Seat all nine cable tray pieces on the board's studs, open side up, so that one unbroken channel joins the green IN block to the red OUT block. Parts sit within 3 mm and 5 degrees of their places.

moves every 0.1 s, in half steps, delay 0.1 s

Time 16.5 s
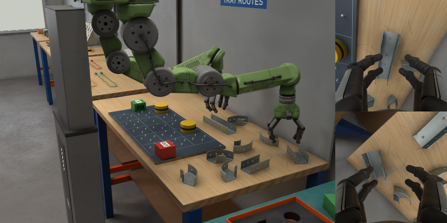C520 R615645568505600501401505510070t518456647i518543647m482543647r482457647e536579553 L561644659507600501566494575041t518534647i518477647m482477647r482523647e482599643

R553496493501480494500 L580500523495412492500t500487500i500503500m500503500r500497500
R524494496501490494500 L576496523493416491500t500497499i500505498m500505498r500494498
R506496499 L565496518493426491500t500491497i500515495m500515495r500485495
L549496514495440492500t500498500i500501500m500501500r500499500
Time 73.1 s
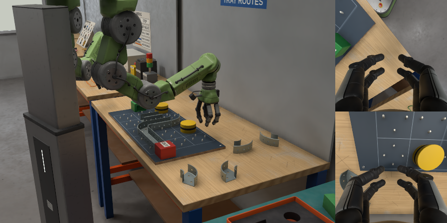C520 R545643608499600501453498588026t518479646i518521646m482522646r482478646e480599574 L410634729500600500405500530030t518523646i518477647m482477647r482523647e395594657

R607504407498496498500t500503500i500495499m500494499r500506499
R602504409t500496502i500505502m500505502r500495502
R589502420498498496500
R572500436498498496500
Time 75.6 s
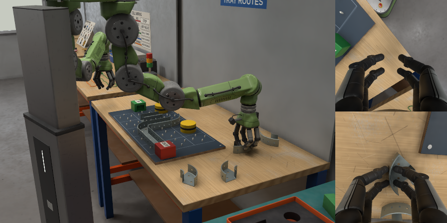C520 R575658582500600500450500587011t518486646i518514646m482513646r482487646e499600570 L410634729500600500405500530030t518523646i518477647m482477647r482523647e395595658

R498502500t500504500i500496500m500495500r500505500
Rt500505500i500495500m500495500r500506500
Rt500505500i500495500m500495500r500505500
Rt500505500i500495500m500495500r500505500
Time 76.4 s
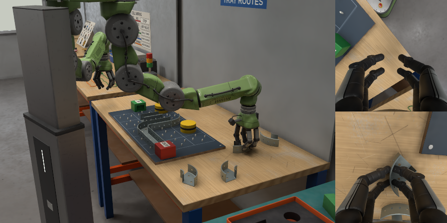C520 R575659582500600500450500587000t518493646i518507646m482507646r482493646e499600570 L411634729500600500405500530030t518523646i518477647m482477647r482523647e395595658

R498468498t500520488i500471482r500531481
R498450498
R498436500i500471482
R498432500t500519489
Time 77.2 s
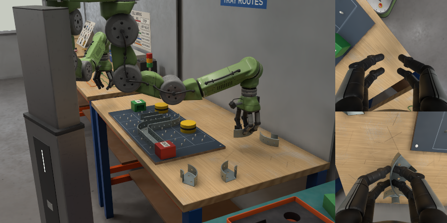C520 R575641582500600500450500587000t519494645i518507646m482507646r482494646e500594570 L410634729500600500405500530030t518523646i518477647m482477647r482523647e395595658

hold
hold
R495498506500496500500
R487498515500490500500
R471498538500476500500
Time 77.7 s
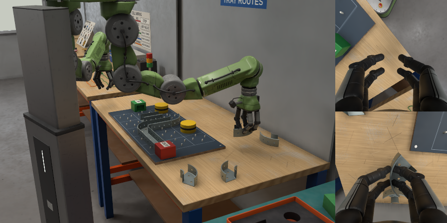C520 R574641583500600500447500585000t519494645i518507646m482507646r482494646e500594571 L411634729500600500405500530030t518523646i518477647m482477647r482523647e395595658

R453498560500460500500
R432500584500444502500
R421500601500434502500
R416498607500430502500
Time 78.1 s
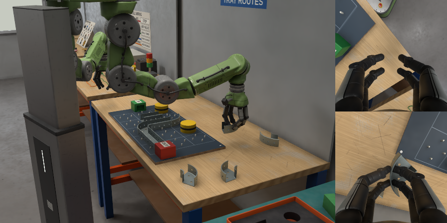C520 R561641600500600499419500559000t519494645i518507646m482507646r482494646e490595575 L410634729500600500405500530030t518523646i518477647m482477647r482523647e395595658

R414498609500428502500
R414500609500426502500
R416502609500426502500
R416500609502428502500
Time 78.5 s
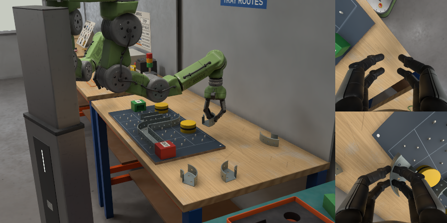C520 R543641623500600498400500509000t519494645i518507646m482507646r482494646e482595581 L410634729500600500405500530030t518523646i518477647m482477647r482523647e395595658

R416500609502428504500
R416500609502428504500
R416498609502428502500
R416498609502428502500
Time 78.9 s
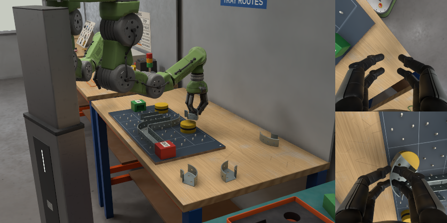C520 R525641647499600497410498457000t519494645i518507646m482507646r482494646e478593589 L410634729500600500405500530030t518523646i518477647m482477647r482523647e395595658

R416498611502426504500e491478557
R416498609502428504500e490476563
R419500603502432502500e488480565
R430514588502440502500e489486559
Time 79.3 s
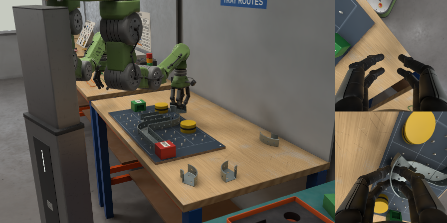C520 R507642670499600496444496417000t519494645i518507646m482507646r482494646e476589603 L410634730500600500405500530030t518523646i518477647m482477647r482523647e395595658

R446526569504452502500
R468538541504472502500
R486542519504486502500
R495532506
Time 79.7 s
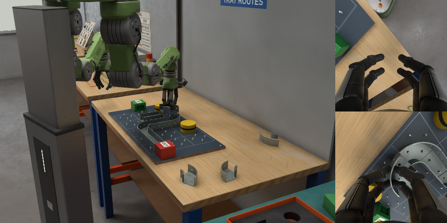C520 R499650681498600496467496406000t519494645i518507646m482507646r482494646e474589610 L410634730500600500405500530030t518523646i518477647m482477647r482523647e395595657

R500518500502500500500
R502506498
hold
hold
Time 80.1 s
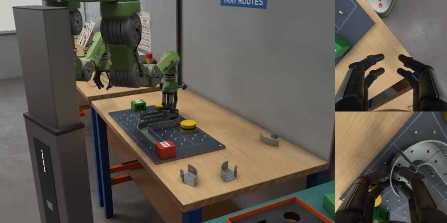C520 R499652681498600497467496406000t519494645i518507646m482507646r482494646e474590610 L410634730500600500405500530030t518523646i518477647m482477647r482523647e395595658

Ri500470481m500469481r500529482
hold
R503498494
hold
hold
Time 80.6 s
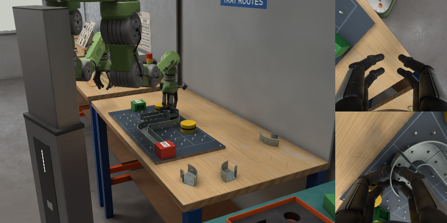C520 R500652680498600497467497406000t519494645i518507646m482507646r482494646e474590610 L410634730500600500405500530030t518523646i518477647m482477647r482523647e395595658

hold
R499500494
R497500490
R497502488
R497504490
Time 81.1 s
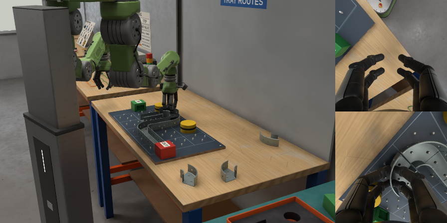C520 R499652679498600497467497406000t519494645i518507646m482507646r482494646e474591608 L410634730500600500405500530030t518523646i518477647m482477647r482523647e395595658

R499506494
R498510496
R500514498
R500512498
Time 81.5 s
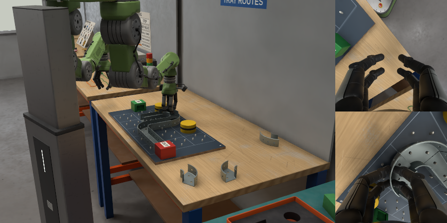C520 R499654679498600497466497406000t519494645i518507646m482507646r482494646e474592608 L410634730500600500405500530030t518523646i518477647m482477647r482523647e395595658

R500508496
R500504496
hold
hold
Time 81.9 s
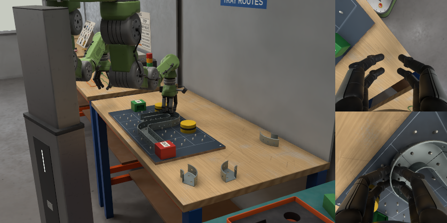C520 R499656679498600497467497406000t519494645i518507646m482507646r482494646e474593608 L410634730500600500405500530030t518523646i518477647m482477647r482523647e395595658

Rt499514493i501476487m501476487r501523488
R500498496t500505498i500491497m500491497r500508497
R500496496t500499500i500501500m500501500r500499500
R500494496t500499500
R500490496t500499499i500502499m500502499r500499499
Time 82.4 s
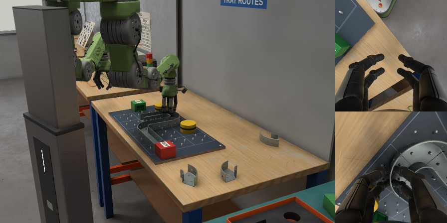C520 R499656679498600497467497406001t519492646i518509646m482508647r482492647e474592608 L410634730500600500405500530030t518523646i518477647m482477647r482523647e395595658

R500482498t500499499i500502499m500502499r500499499
R500464498t500494500i500505500m500506500r500494500
R500450496t500489500i500510500m500510500r500489500
R509448489t500491501i500509501m500509501
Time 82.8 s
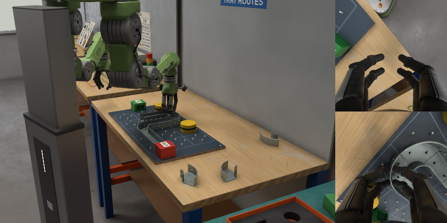C520 R499650679498600497466497406008t519488646i518512646m482512646r482488646e474590608 L410634730500600500405500530030t518523646i518477647m482477647r482523647e395595658

R524456480500504500500t500494501
R550472460500508500500
R574488440500512500500
R593496424500516498500m500501500
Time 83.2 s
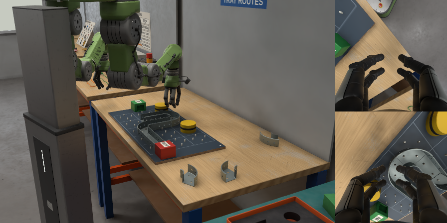C520 R507643673498600498463497407023t519480647i518520647m482519647r482480646e477589603 L410634730500600500405500530030t518523646i518477647m482477647r482523647e395595658

R604498417500518498500
R608500413500518500500
R608500413500518500500
R608500413498520498500
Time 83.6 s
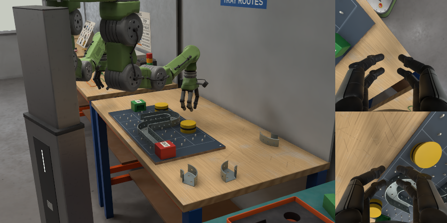C520 R529643656498600499451498413023t519480647i518520647m482520647r482480646e484589595 L410634729500600500405500530030t518523646i518477647m482477647r482523647e395595658

R608500413498520498500
R608500413500518498500
R608498413500518498500
R608498413500520498500e556482481
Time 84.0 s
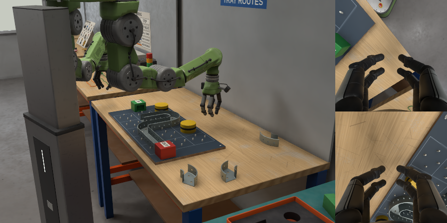C520 R552643638498600499439498421023t519480647i518520647m482520647r482480646e494588590 L410634730500600500405500530030t518523646i518477647m482477647r482523647e395595658

R608500413500518496500e562478481
R608502413500518496500
R608502415500518498500
R608500415500520498500
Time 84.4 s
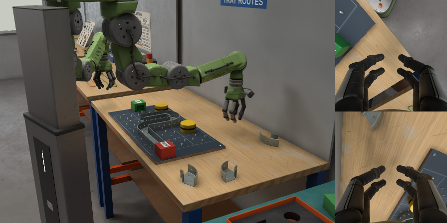C520 R576644619499600500429499430023t519480647i518520647m482520647r482480646e509583586 L410634729500600500405500530030t518523646i518477647m482477647r482523647e395595658

R604502417500518496500
R589502430500516496500
R571500444500512496500
R545496464500508496500
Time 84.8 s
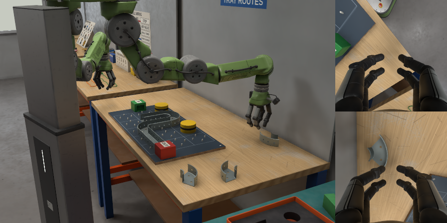C520 R597645603498600500420499439023t519480647i518520647m482520647r482480646e524575582 L411634729500600500405500530030t518523646i518477647m482477647r482523647e395595657

R522496482
hold
hold
hold
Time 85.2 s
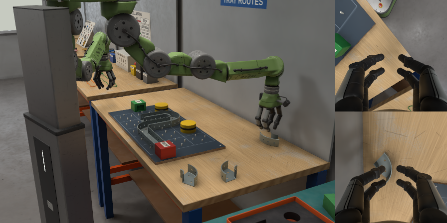C520 R601644599500600500419500441023t519480647i518520647m482520647r482480646e527573581 L411634729500600500405500530030t518523646i518477647m482477647r482523647e395595657

hold
hold
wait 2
R496498502
hold
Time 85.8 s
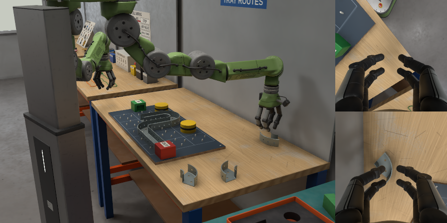C520 R602644599500600500419500441023t519480647i518520647m482520647r482480646e527574581 L411634729500600500405500530030t518523646i518477647m482477647r482523647e395595657

hold
hold
R494510501500502500500
R494524501
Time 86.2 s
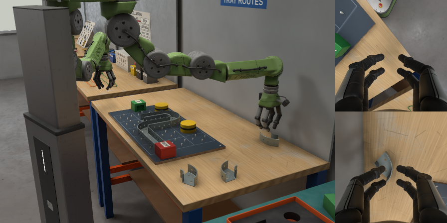C520 R601645600500600500419500441023t519480647i518520647m482520647r482480646e526574581 L411634729500600500405500530030t518523646i518477647m482477647r482523647e395595657

R494540501500502500500
R494548501t500503500i500497500m500497500r500502500
R496546502500502500500t500503499i500496499m500496499r500503499
R498536500t500509497i500488496m500488496r500511497
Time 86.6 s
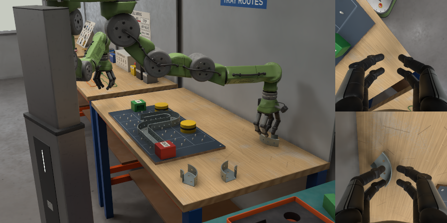C520 R600654600499600500418500443021t519482647i518519647m482519647r482480646e527577582 L411634729500600500405500530030t518523646i518477647m482477647r482523647e395595658

R498520500t500504500i500496500m500496500r500503501
R496510500t500503501i500498501m500498501r500502501
R496504500t500501502i500500502m500500502r500501502
Rt500504501i500497501m500497501r500504501
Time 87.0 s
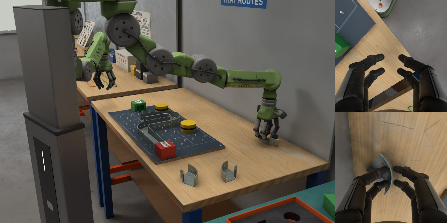C520 R600659601499600500418499443010t519487646i518513646m482513646r482485646e528577582 L411634729500600500405500530030t518523646i518477647m482477647r482523647e395595657

R498500498t500505500i500496500m500496500r500504500
Rt500506500i500495500m500495500r500505500
R496500500t500506500i500495500m500495500r500506500
Rt500502500i500495500m500495500
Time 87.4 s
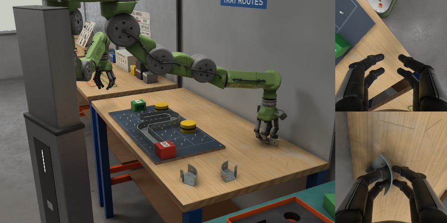C520 R601659600500600500418500443001t519492647i518510647m482509647r482490647e528577582 L411634729500600500405500530030t518523646i518477647m482477647r482523647e395595657

Rt500503498i500496498m500497498r500504498
Rt500511494i500484492m500485492r500515492
R498494498t500520489i500474484m500475484r500526484
R498486498t500523487i500469481m500470481r500530481
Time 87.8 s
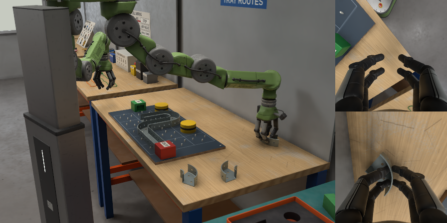C520 R600659601500600500418500443000t519494646i518508646m482507646r482492646e528577582 L410634729500600500405500530030t518523646i518477647m482477647r482523647e395595657

R498466498i500470481r500529482
R496448500
R498434500
R496432500
